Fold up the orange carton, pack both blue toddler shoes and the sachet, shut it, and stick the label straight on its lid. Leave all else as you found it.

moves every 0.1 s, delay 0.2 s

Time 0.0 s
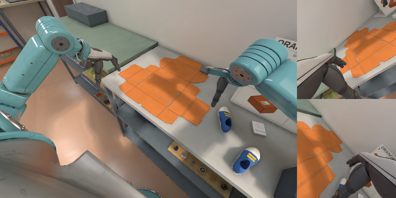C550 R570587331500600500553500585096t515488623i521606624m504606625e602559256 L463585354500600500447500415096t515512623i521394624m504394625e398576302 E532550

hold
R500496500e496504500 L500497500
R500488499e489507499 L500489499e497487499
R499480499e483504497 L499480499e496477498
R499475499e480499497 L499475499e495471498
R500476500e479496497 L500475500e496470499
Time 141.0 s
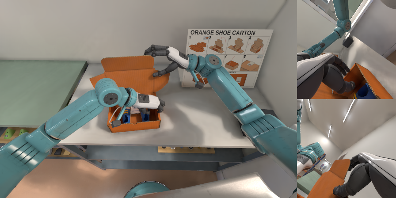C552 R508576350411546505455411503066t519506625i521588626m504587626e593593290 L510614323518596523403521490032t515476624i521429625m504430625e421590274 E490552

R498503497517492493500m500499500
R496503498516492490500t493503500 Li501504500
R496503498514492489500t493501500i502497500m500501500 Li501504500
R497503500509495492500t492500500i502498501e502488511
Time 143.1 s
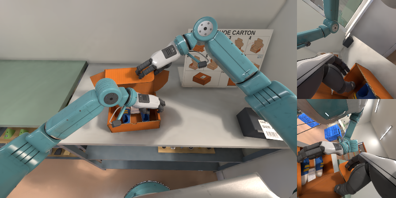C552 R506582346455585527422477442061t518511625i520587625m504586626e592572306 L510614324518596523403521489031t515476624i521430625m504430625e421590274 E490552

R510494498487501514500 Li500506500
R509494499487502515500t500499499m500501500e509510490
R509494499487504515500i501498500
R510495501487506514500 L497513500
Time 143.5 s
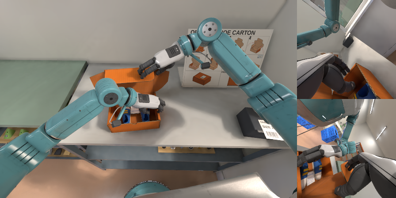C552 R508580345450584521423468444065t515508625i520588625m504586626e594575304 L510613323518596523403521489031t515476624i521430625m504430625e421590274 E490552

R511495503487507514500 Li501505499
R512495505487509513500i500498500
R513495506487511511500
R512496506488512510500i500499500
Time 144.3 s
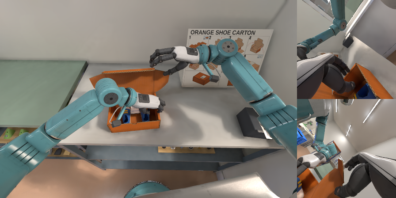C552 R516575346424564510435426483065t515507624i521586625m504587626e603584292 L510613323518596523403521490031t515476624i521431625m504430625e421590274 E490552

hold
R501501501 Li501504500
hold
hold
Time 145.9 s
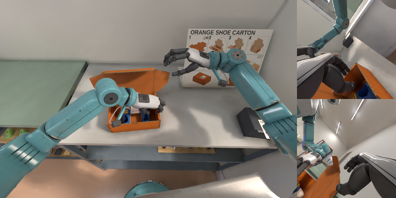C552 R529580351418558506442418497046t515517624i521577625m504578626e605587287 L510613323518596523403521489031t515476624i521430625m504430625e421590274 E490552

R496552516496495505500t500501500i500498500m500497500
R488550514497497503500t500503500
R478538508t500501500m501500500
R469524502499499499500t500499500m500499500
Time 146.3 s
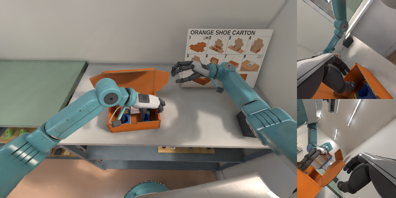C552 R536598357413549496451413497035t515523624i521571625m504573625e594588295 L510614323518596523403521489031t515476624i521430625m504430625e421590274 E490552

R477513491500500498500t500501500i500498500m500499500
R493506480501500497500t500506499i500495499m500496499
R502502473503503494500t501512498i500492498m500495499e536519464
R500500470505506491500t500500501i500501500m500501500 Li500505500
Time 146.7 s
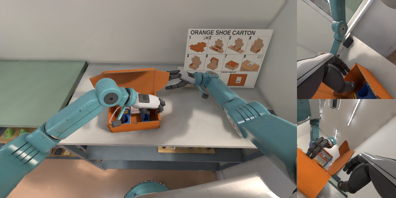C552 R526609357413549493451413497033t515523624i521570625m504571625e584589298 L510614323518596523403521490031t515476624i521430625m504430625e421590274 E490552

R492499470506507490500i500504501m500502501
R484498473506507490500
R477496480507508489500i501505501
R472496486508508489500i501505501
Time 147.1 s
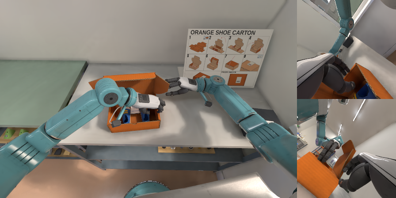C552 R525610346419559503441419496026t516527624i521567625m504569625e598595283 L510613323518596523403521490031t515476624i521430626m504430625e421590274 E490552

R469495495509508489500t500499500i501505501
R468495502510508488500i500502500
R472496511510507489500i500499500m500503501
R477498516508506491500i500498500m500504501
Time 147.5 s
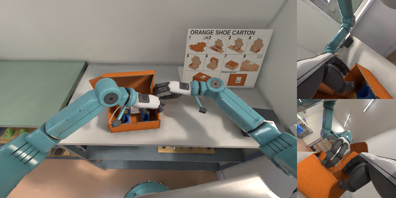C552 R515608341431570519428430495030t515524625i521572626m504567625e604596277 L510613323518596523403521490031t515476624i521431626m504430625e420590274 E490552

R485500513505504495500i500498500e495494514 Li501504499
Rm500504501e499496506
R508501496497498503500m500504501
R519501488493495507500 Li501504500
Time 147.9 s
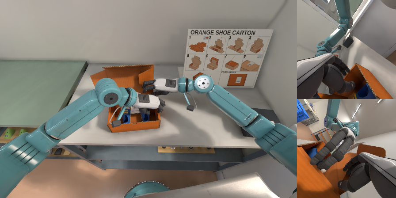C552 R506607346442575533420441494031t515524625i521570626m504568625e602593283 L510613323518596523403521490031t515476624i521430626m504430625e421590274 E490552

R526504488491493510500
R529506492490492511500
R529506499491493511500
R528505503494494509500m499500500
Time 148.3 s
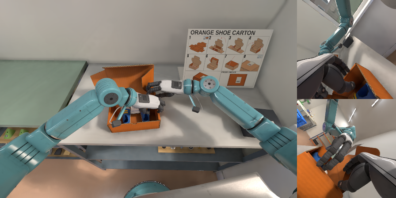C552 R512608342435572524425434494032t515524625i521570626m504572626e605594279 L510614323518596523403521490031t515476624i521430625m504430625e421590274 E490552

R520503504497496505500m500498500 Li501505500
hold
R502500501499500500500
hold
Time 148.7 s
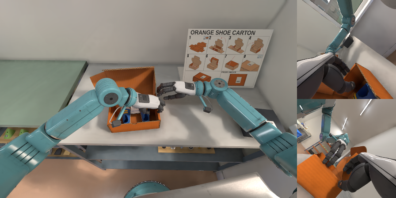C552 R522609341425565512434425495032t515524625i521570626m504572626e604596277 L510614323518596523403521490031t515476624i521430625m504430625e421590274 E490552

hold
hold
L498503500499500502500
R499500499500500499500 L496493499500500500500
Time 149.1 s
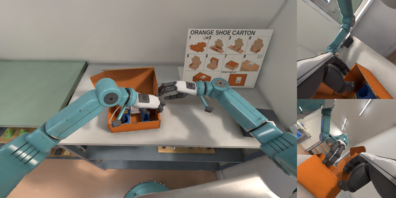C552 R523609341425565512434425495031t515524625i521570626m504570626e604595277 L510614323518596523403521489031t515476624i521430626m504430625e421590274 E490552

R497497486501500493500 L487482498500501497500
R493494471502499486500 L474476497500501494500i500502499
R487492462503499482500e530475497 L459484495499501492500i499497500
R480493463502500481500e523474506 L448495495498501490500i499496500
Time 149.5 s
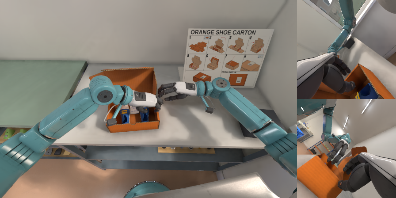C552 R522608337430570512429430495031t515524625i521570626m504570626e607594275 L506609322521595523403524490029t515476624i522434625m504430625e418589273 E490552

R467494471502500483500 L443501495498502488500
R453495481502499485500 L443502494499502488500i500498500
R445496489502499487500 L444502494499502488500
R442497494501500488500 L444502495498502488500
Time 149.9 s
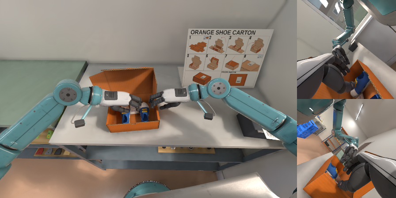C552 R512606324450585515414450492031t515524625i521570626m504570626e615585278 L485606320536591520408538491031t515476624i521431625m504430625e402588261 E490552

R442498495501500489500 L444502495498502488500
R442498495502500489500 L444502495498502488500
R443499495502500489500 L447502499498502487500
R446501495502500490500 L451503505498502484500
